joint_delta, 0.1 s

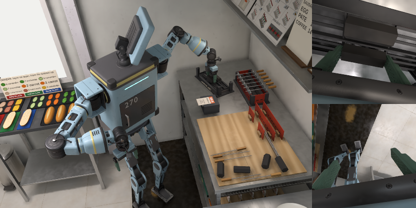R joints 86 67 -91 136 77 -85 70, 298 -269 134, 0 0 -100, 0 -100 0, 110. L joints 80 123 -113 88 104 -53 30, 18 731 62, -1 -1 -100, 95 -30 0, 88. Torso joints 510. Base. Camera 1310 -727 1337, -65 45 -61, 64 76 -12

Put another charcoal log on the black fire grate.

R500501500500500500499500 L491510520509500488501500 B500500500
